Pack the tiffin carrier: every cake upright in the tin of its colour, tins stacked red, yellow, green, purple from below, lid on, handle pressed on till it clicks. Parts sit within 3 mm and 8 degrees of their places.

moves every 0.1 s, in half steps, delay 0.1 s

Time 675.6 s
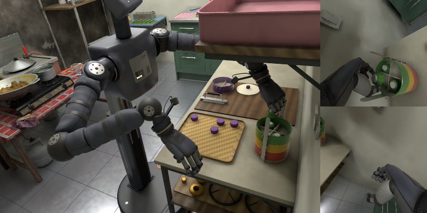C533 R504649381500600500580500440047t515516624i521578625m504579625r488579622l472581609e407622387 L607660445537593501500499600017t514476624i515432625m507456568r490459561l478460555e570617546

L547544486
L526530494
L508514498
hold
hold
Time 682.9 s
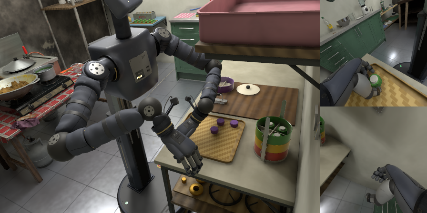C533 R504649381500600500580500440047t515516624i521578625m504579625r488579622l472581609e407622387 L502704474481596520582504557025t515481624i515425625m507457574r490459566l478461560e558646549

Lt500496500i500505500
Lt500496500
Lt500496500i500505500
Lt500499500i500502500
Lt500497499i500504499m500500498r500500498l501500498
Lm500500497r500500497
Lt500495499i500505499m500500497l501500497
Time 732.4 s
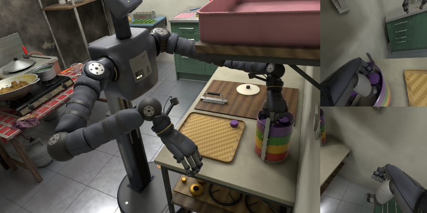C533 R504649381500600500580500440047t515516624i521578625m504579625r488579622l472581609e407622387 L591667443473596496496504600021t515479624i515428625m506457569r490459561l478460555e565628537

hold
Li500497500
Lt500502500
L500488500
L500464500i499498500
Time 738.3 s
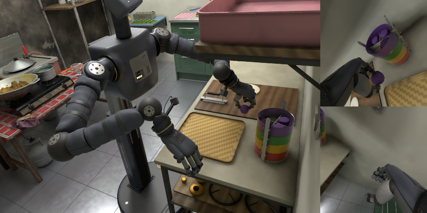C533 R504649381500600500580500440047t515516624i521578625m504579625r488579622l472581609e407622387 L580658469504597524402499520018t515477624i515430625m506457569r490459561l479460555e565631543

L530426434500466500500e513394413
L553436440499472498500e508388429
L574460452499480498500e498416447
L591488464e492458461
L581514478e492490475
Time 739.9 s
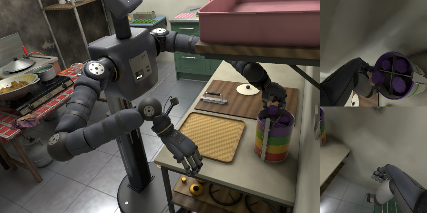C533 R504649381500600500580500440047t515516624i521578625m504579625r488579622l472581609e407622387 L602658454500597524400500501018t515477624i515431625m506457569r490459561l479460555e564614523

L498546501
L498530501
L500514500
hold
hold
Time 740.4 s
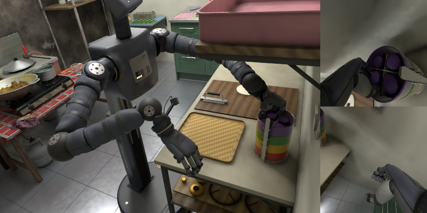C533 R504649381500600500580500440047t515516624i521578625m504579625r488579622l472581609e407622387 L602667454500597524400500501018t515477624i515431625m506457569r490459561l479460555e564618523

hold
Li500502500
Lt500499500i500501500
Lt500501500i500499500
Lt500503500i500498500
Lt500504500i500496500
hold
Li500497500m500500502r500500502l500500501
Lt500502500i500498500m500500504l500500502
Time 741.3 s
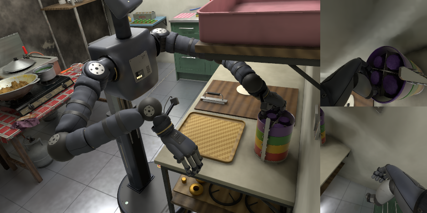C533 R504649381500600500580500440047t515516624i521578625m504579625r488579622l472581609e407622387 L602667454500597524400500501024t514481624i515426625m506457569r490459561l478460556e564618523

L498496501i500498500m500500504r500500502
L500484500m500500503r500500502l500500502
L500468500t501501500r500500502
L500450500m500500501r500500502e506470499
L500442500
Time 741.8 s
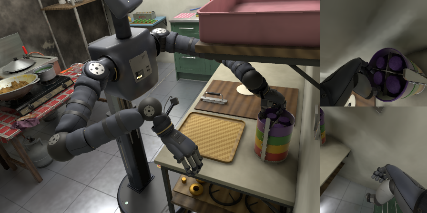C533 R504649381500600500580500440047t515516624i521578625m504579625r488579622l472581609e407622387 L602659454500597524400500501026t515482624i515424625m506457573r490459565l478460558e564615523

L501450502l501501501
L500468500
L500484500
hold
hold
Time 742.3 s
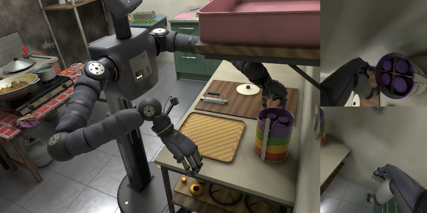C533 R504649381500600500580500440047t515516624i521578625m504579625r488579622l472581609e407622387 L602653454500597524400500501026t515482624i515424625m506457574r490459566l479461559e565611523

L499482498t500496500i500504500
L500464496496502502500
L497456486486508503500t500496500i500504500
L497460479477514503500t500497500i500504500
L497474475472518503500t500497500i500504500
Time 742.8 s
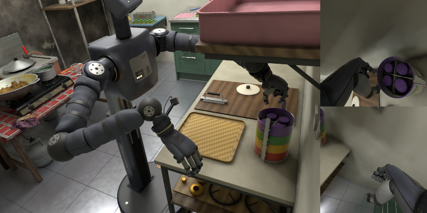C533 R504649381500600500580500440047t515516624i521578625m504579625r488579622l472581609e407622387 L601645451500599515400499507020t515478624i515429625m506457574r490459566l479461559e566608526

L497492475474518502500t500497500i500504500
L496524482481512503500t500497500i500504500
L497550490489506501500t500497500i500504500e502528517
L498556496t500497500i500505500e500524513
L500542500t499497500i500505500
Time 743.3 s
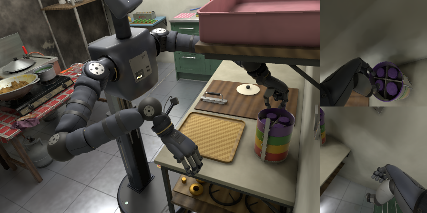C533 R504649381500600500580500440047t515516624i521578625m504579625r488579622l472581609e407622387 L600652446500600501401500517013t515474624i515435625m506457574r490459566l479461559e567614531

L500522500t499497500i500505500
Lt500497500i501505500
Lt500496500i500505500
Lt500496500i500505500
Lt500496500i500505500
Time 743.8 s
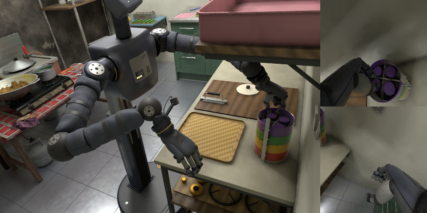C533 R504649381500600500580500440047t515516624i521578625m504579625r488579622l472581609e407622387 L600655446500600501401500516003t515468624i516443626m506457574r490459566l479461559e567615531

Lt500496500i501505500
Lt500496500i501505500
Lt500496500i501505499
Lt500496500i500503499
L501508502t500496500
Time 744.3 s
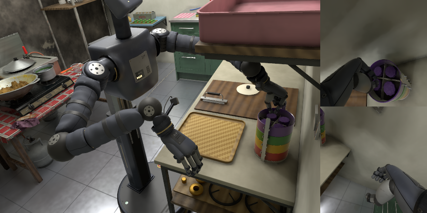C533 R504649381500600500580500440047t515516624i521578625m504579625r488579622l472581609e407622387 L600655446500600501401500516000t515463624i517449625m506457574r490459566l479461559e567615531

L501516502498500501500t500496500
L501520502t500496500
L500518500t500495500i500501500
L500518500t501496499i501504499
L500516500t501495498i501506498m500500498r500500498l500500498
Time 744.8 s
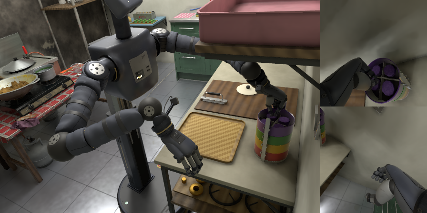C533 R504649381500600500580500440047t515516624i521578625m504579625r488579622l472581609e407622387 L601659447499600500401500516000t515459625i516447626m506457574r490459566l479461559e567618531

L500510500i501506498m500500497r500500497
Lm500500497l500500497
Lt500495499m500500497r500500497l500499498
Lr500499498l500499498
Lm500499498
Lt501496498
L500502500r500500499
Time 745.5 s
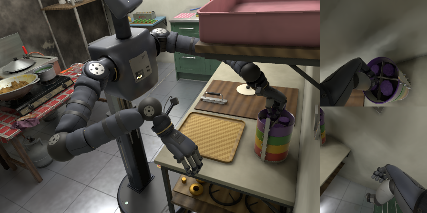C533 R504649381500600500580500440047t515516624i521578625m504579625r488579622l472581609e407622387 L601661446500600500401500516000t515460624i517449625m506456568r490459561l478460555e567618531

L502510499500502500500i501504499
L502516499t500496499
L503514501t500496499
L502508504
L501504506
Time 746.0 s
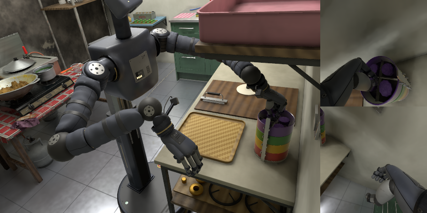C533 R504649381500600500580500440047t515516624i521578625m504579625r488579622l472581609e407622387 L601663447500600500402500517000t515460624i517449626m506456568r490459561l478460555e566620532

L501502506
hold
hold
L499500498500498500500
L501500497500488500500
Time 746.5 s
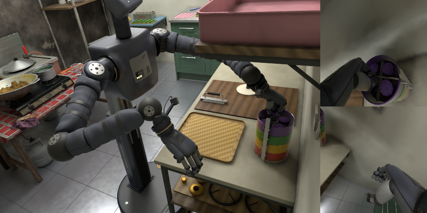C533 R504649381500600500580500440047t515516624i521578625m504579625r488579622l472581609e407622387 L601664447500600500401500517000t515460624i517449626m506456568r490459561l478460555e566620532

L502498495500478500500
L504498494502468499500
L505500493501464497500
L505500497499462498500
L504498504500462500500e488490466
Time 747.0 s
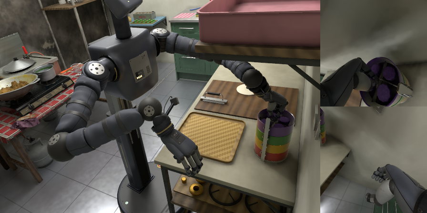C533 R504649381500600500580500440047t515516624i521578625m504579625r488579622l472581609e407622387 L602664446500600500401500488000t515460624i517449626m506456568r490459561l478460555e563620523

L505498506500466500500
L507500505500474500500t500497499
L507502505500484500500i500503499
L506500504
L504498500
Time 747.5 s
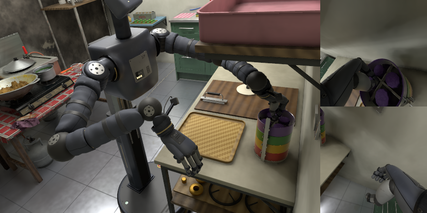C533 R504649381500600500580500440047t515516624i521578625m504579625r488579622l472581609e407622387 L604664447500600500405500468000t515461624i517449626m506456568r490459561l478460555e561618519

L505498497i501503499
L504500498
hold
Lt500496498
hold
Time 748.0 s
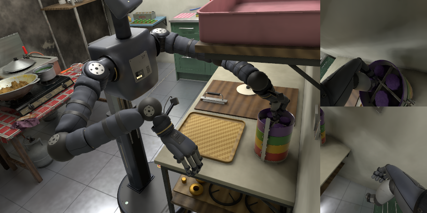C533 R504649381500600500580500440047t515516624i521578625m504579625r488579622l472581609e407622387 L605663447500600500405500469000t515460624i517449626m506456568r490459561l478460555e561618518

L498498501
L496490502
L496480502
L497466504
L501456506500502500500
L503458521500506500500
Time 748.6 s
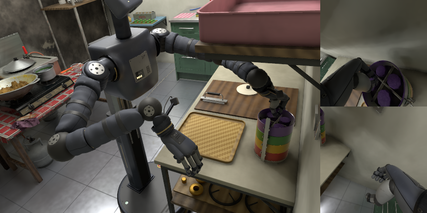C533 R504649381500600500580500440047t515516624i521578625m504579625r488579622l472581609e407622387 L604658447500600500405500469000t515460624i517449625m506456568r490459561l478460555e562616519

L506472535501508502500
L506484539501508502500t500497499
L506492535500508500500
L503496521
hold
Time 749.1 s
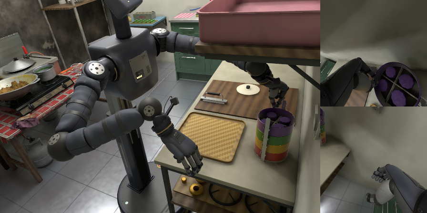C533 R504649381500600500580500440047t515516624i521578625m504579625r488579622l472581609e407622387 L606652456500600500403500475000t515461624i518449625m506456568r490459561l478460555e566615529

hold
hold
L497502499505506502500i500502499
L496504500510510502500t500503500i499496501m500500501r500500501l501500501
L495506498512512501500t500515501i498483502m500501504r500501503l500500502
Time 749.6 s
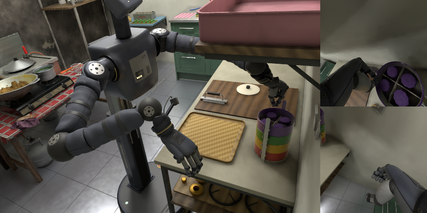C533 R504649381500600500580500440047t515516624i521578625m504579625r488579622l472581609e407622387 L605653456499600502402500478000t515461624i517449625m506456568r490459561l478460555e566615528

L494506496512512501500t500522500i498475500m500500505r500501505
L494504496512512501500t500519500m500500505l500500502e499488494
L495504498512512501500m500500502l500500502
L497504499512512501500i499493499m500500501r500500501
L497506499510512502500t500501500i499495500
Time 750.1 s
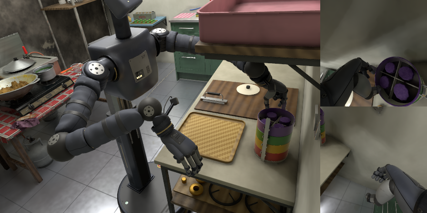C533 R504649381500600500580500440047t515516624i521578625m504579625r488579622l472581609e407622387 L603654455499599514401501489026t515483624i515426626m506456574r490460566l478460558e566613526

L497506499510512502500l501501501
L495506498512512501500
L495504498510512502500i500500499
L495502498510510502500t500499501i500502500
L497502499
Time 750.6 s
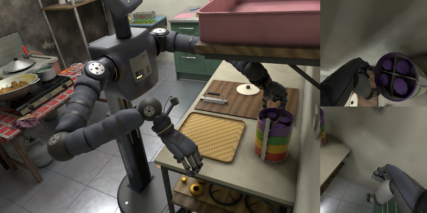C533 R504649381500600500580500440047t515516624i521578625m504579625r488579622l472581609e407622387 L602655455500597524400500501028t515483624i515423625m506456574r490460566l479461559e565613524

hold
hold
hold
L500518500499502498500
L502534499497502499500
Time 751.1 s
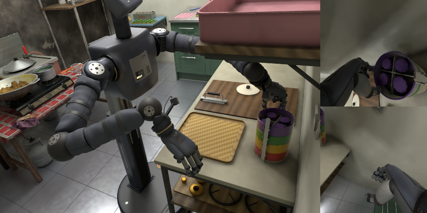C533 R504649381500600500580500440047t515516624i521578625m504579625r488579622l472581609e407622387 L602657455500597525400500502027t515482625i515424626m506456574r490460566l479461559e565613524

L503540501
L501534502
L498528501
L497522499
L500512500
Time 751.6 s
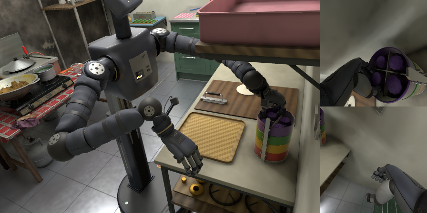C533 R504649381500600500580500440047t515516624i521578625m504579625r488579622l472581609e407622387 L602666455500597524400500503027t515482625i515424626m506456574r490460566l479461559e564618525

hold
hold
L500500500
Lt500495500i500505500
Lt500494500i500506500
L500500500502498499500t500494500i500506500
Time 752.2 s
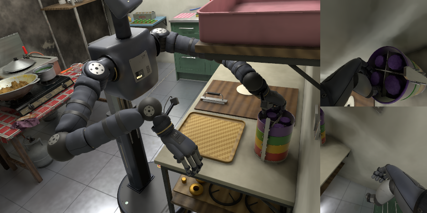C533 R504649381500600500580500440047t515516624i521578625m504579625r488579622l472581609e407622387 L602666455500597524400500503022t515479625i515427626m506456574r490460566l479461559e564618525

Lt500497500i500503500
Lt501495499i501505499m500500499r500500499
Lm500500497r500500498l500500498
Lt501493499i501507499r500500497
Lt500494499m500500497r500500497l500500497
L501498502m500500497
Lr500499498l500499498
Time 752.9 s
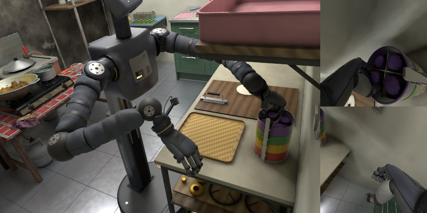C533 R504649381500600500580500440047t515516624i521578625m504579625r488579622l472581609e407622387 L603666455501597525400500502019t515477625i515429626m507456570r490460563l479461556e564618524

hold
hold
L497498499498500501500
L496498497
L496500497
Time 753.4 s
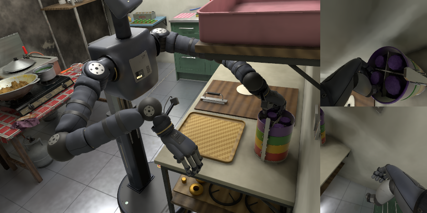C533 R504649381500600500580500440047t515516624i521578625m504579625r488579622l472581609e407622387 L602666455500597524400500502019t515477625i515430626m507456569r490459561l479460555e564618524

L496502497
hold
hold
L500500500
hold
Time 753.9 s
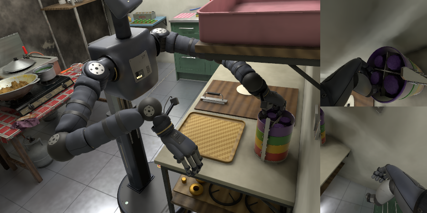C533 R504649381500600500580500440047t515516624i521578625m504579625r488579622l472581609e407622387 L602666454500597524400500502018t515477625i515430626m507456569r490459561l479460555e564618524

Lt501496499i500503499
Lt500499500i500501500
Lt500501500i500499500
Lt500503500i500498500
Lt500504500i500497500
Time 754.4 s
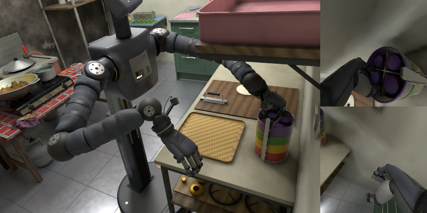C533 R504649381500600500580500440047t515516624i521578625m504579625r488579622l472581609e407622387 L602666454500597524400500502020t515478625i515429626m507456569r490459561l479460555e564618524

Lt500505500i500496500
Li500496500m500500503r500500502l500500502
Lt500502500m500500504l500501503
Li500499500m500500504
Lm500500503r500500502l500501502
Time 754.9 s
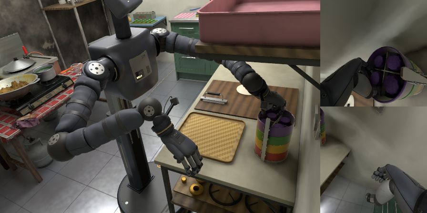C533 R504649381500600500580500440047t515516624i521578625m504579625r488579622l472581609e407622387 L602666454500597524400500502027t515482625i515424626m507456573r490459563l478461558e564618524

L500498500
L500484500r500500502
L500468500l501500501
L500450500
L500442500e506468499
L500452500e505468502
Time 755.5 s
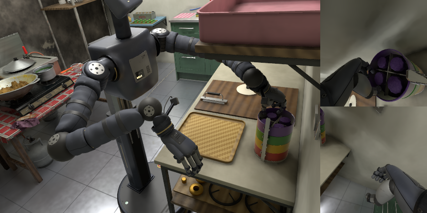C533 R504649381500600500580500440047t515516624i521578625m504579625r488579622l472581609e407622387 L602657454500597524400500502027t515483625i515424626m507456574r490459566l479461560e565614524

L500466500e503480501
L500482500
hold
hold
hold
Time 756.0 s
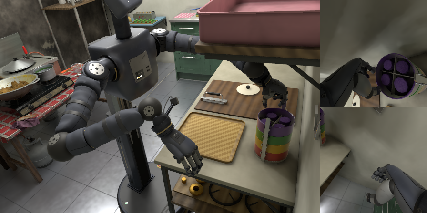C533 R504649381500600500580500440047t515516624i521578625m504579625r488579622l472581609e407622387 L602652454500597524400500502027t515483625i515424626m507456574r490459566l479461560e565611523

hold
L494478510
L487460524
L472466552
L458486581500502500500
L465506600498510501500
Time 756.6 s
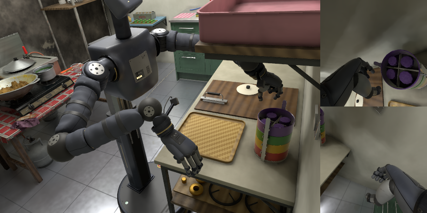C533 R504649381500600500580500440047t515516624i521578625m504579625r488579622l472581609e407622387 L595646467501597523400501503027t515483625i515424626m507456574r490459566l479461560e569611534

L482522607497518504500e520514626
L501532606496526506500
L517538603496532506500
L523540600496534504500
L525540599496536504500
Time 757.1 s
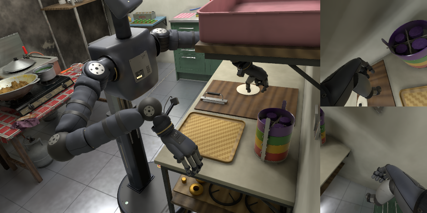C533 R504649381500600500580500440047t515516624i521578625m504579625r488579622l472581609e407622387 L597655492503598520404498527027t515483625i515424626m507456574r490459566l479461560e570614570

L525540599494536505500
L525540601494534505500
L525540601496534504500
L525540599496536504500
L525540599494536505500
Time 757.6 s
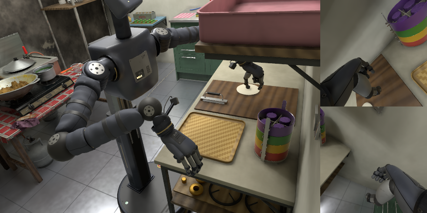C533 R504649381500600500580500440047t515516624i521578625m504579625r488579622l472581609e407622387 L603666519504599514418495557027t515483625i515424626m507456574r490459566l479461560e556610603

L526540599494534505500
L526540599493534504500
L526540599493536504500
L525538597495534503500
L525536590495534503500
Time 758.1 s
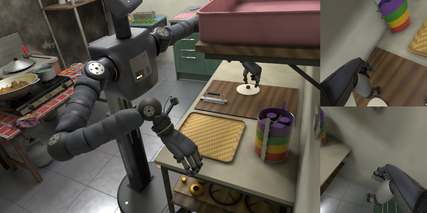C533 R504649381500600500580500440047t515516624i521578625m504579625r488579622l472581609e407622387 L610677546503600507441496580027t515483625i515424626m507456574r490459566l479461560e544602618

L524538589496534504500
L525538590496532504500
L525538590496532504500
L524538589495534503500
L519530575494530501500
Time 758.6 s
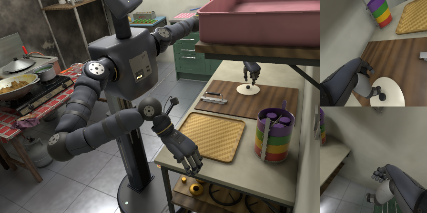C533 R504649381500600500580500440047t515516624i521578625m504579625r488579622l472581609e407622387 L616687570501600502467498594027t515483625i515424626m507456574r490459566l479461560e544604617

L514522556496522502500
L509512531498514501500
L504504512
hold
hold
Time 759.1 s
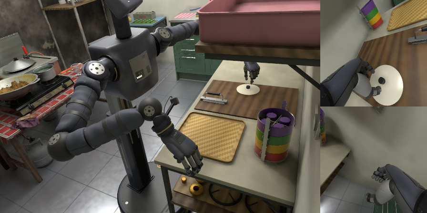C533 R504649381500600500580500440047t515516624i521578625m504579625r488579622l472581609e407622387 L618690578500600500478500598027t515483625i515424626m507456574r490459566l479461560e547607615

L500502500t500499500i500501500
L500514500
L500528500
L499536498
L499538498e511510486
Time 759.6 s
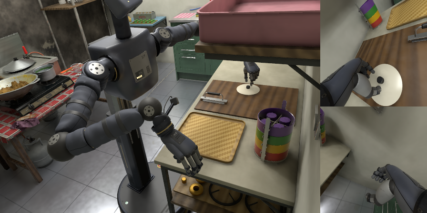C533 R504649381500600500580500440047t515516624i521578625m504579625r488579622l472581609e407622387 L618695578500600500478500598026t515482625i515425626m507456574r490459566l479461560e548610613

L500534500
L502524499
L498514501501500502500
L499504498
hold
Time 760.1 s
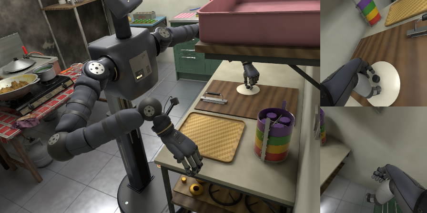C533 R504649381500600500580500440047t515516624i521578625m504579625r488579622l472581609e407622387 L618700578500600500478500598026t515482625i515425625m507456574r490459566l479461560e550612611

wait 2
Li500499500
Lt500494500i500505500
hold
Lt500494500
Lt500495500i500506500
Lt500495500i500506500
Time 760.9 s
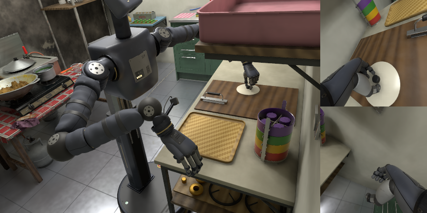C533 R504649381500600500580500440047t515516624i521578625m504579625r488579622l472581609e407622387 L618700578500600500478500598018t515476625i515430626m507456574r490459566l479461560e550612611

Lt500495500i500506500
Lt500494500i500507500
Lt500494500i500507500
Lt500499499i501508499
Lt500500499i501509499
